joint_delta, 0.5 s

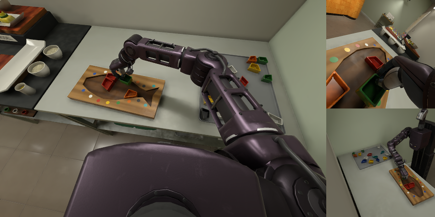R joints 77 -6 -87 70 87 -49 -15, 451 253 71, -1 8 -100, 6 100 8, 0, tips 12 33 104, 20 44 105, 5 44 105, -9 36 47, -18 35 43. Torso joints 665. Base. Camera 111 6 503, 41 4 -91, 11 -99 0

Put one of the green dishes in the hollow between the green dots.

R499489472502454509547501t501514494i499493498m500493496r500500500l501499501 B500500500
